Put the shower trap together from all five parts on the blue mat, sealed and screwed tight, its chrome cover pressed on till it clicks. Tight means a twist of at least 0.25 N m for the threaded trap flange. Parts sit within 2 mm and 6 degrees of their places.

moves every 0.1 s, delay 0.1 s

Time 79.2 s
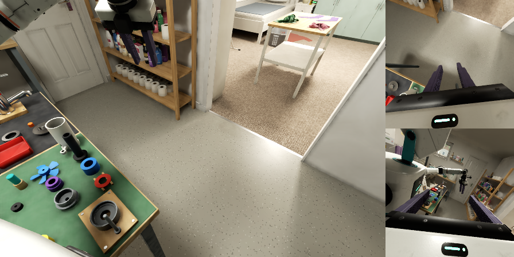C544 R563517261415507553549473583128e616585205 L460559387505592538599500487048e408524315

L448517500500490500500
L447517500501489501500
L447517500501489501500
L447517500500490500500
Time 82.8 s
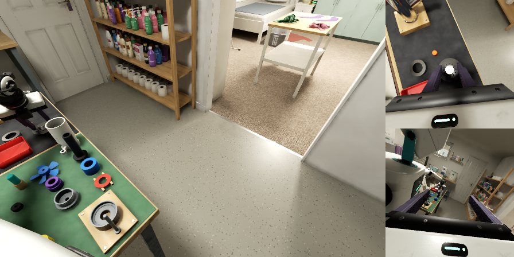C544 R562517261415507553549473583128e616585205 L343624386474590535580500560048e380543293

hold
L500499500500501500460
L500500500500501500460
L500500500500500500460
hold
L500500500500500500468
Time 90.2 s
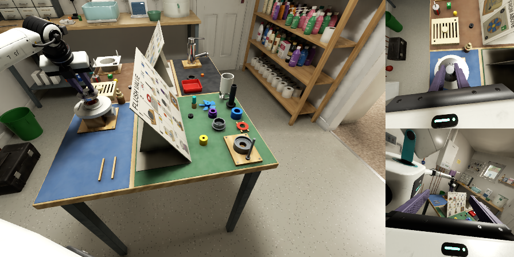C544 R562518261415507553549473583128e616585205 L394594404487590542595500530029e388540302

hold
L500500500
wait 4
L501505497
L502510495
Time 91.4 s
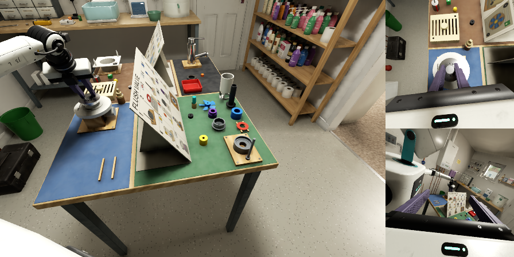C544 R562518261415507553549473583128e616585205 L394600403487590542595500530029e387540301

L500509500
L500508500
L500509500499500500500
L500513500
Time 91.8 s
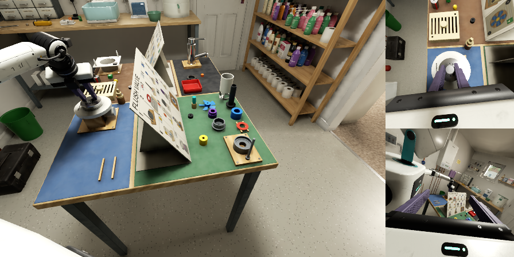C544 R562518261415507553549473583128e616585206 L394602403487589543595500530029e387541301

L500515500
L500517500
L500518499
hold
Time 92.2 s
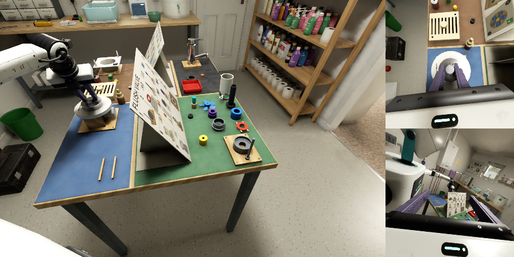C543 R562518261415507553549473583128e615585206 L394603404486589544595500530029e387542302

hold
L500507499
L500500499
L500498499
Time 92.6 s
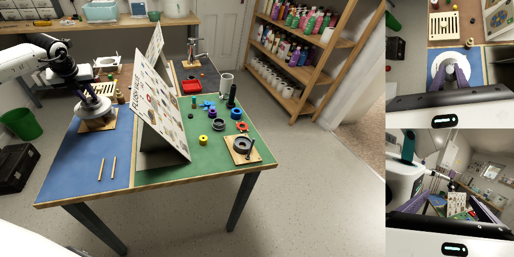C544 R562518261415507553549473583128e616585206 L394603403487589543595500530029e387541301

hold
hold
L500499499500500500500
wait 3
L500500500
hold
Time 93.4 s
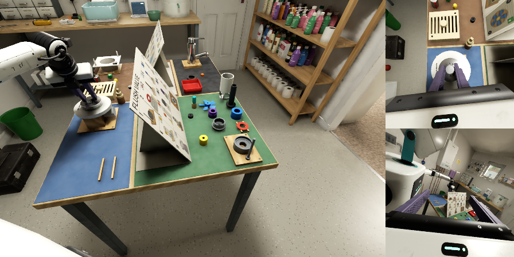C544 R562517261415507553549473583128e616585205 L394603403487590542595500530029e387541301

hold
hold
L500500500500500500521
hold
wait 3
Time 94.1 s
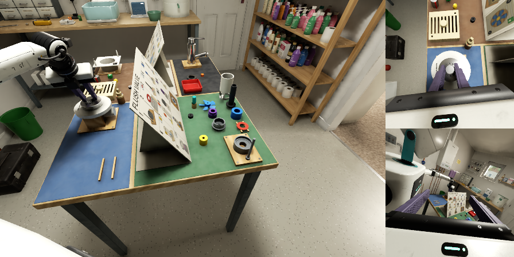C544 R562517261415507553549473583128e616585205 L394603403487590542595500530030e387541301

hold
L500496499
L499482498
L496469495
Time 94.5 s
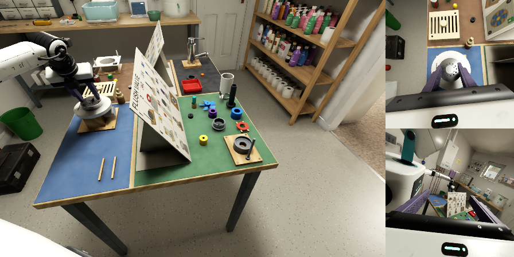C544 R562517261415507553549473583128e616585205 L394601403487590542595500530050e387540301

L488463485
L479463475
L473468468
L471475465
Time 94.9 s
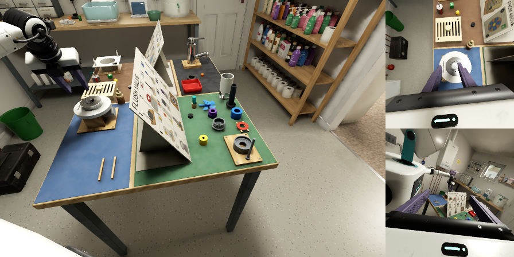C544 R562518261415507553549473583128e616585205 L389587397487590542595500530050e382537295

L474480468
L479485474
L488492485
hold
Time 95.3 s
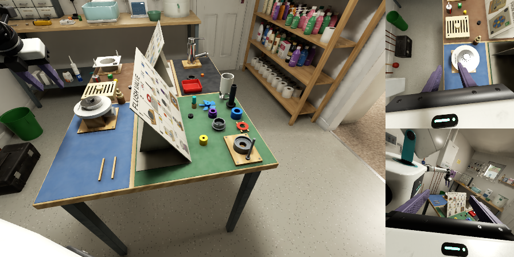C544 R562517261415507553549473583128e616585206 L378577382487590543595500530050e373536282

hold
hold
hold
hold
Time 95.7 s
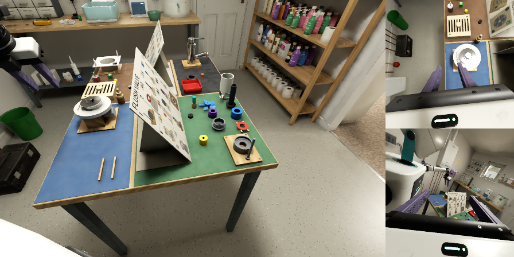C544 R562518261415507553549473583128e616585205 L378577382487590542595500530050e373536282

hold
hold
hold
hold
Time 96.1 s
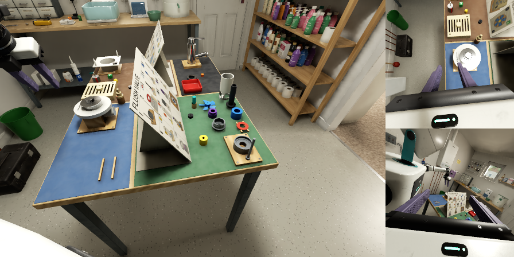C544 R562518261415507553549473583128e616585205 L378577382487590542595500530050e373536282

hold
hold
hold
hold
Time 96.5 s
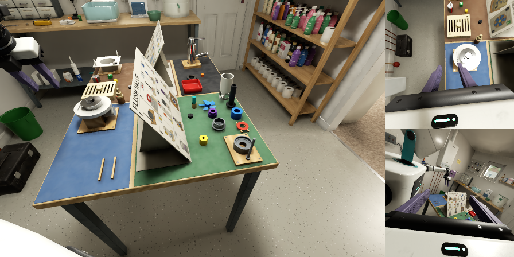C544 R562518261415507553549473583128e616585205 L378577382487590542595500530050e373536282

done
